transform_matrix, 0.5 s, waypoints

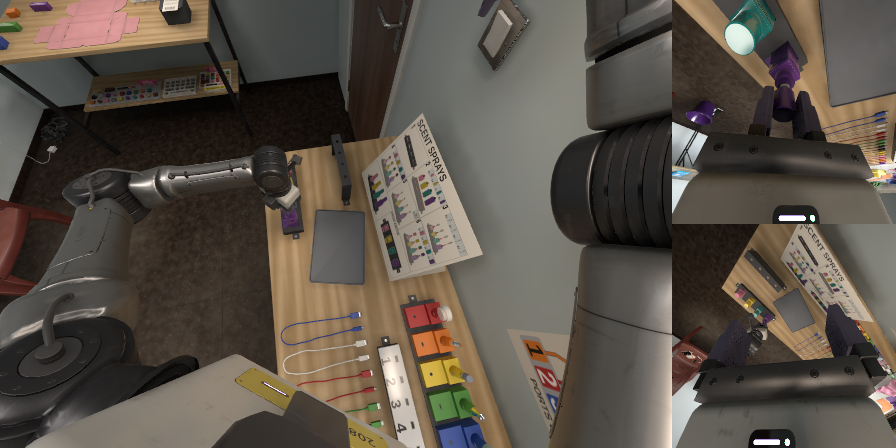R 640 44 591, 22 10 -97, 0 -99 -10, 94. L 415 276 155, -5 1 -100, -19 -98 0, 26. Base. Head 24 69. Camera 211 23 750, 33 15 -93, 40 -91 0
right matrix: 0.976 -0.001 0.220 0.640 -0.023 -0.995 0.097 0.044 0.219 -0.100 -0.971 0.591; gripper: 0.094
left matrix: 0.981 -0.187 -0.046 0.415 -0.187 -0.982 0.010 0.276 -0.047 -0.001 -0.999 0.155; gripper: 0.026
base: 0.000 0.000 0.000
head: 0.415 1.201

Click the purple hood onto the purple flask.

right matrix: 0.976 -0.002 0.220 0.640 -0.023 -0.995 0.097 0.044 0.219 -0.100 -0.971 0.591
left matrix: 0.970 -0.188 -0.153 0.419 -0.184 -0.982 0.035 0.275 -0.157 -0.005 -0.988 0.139; gripper: 0.001
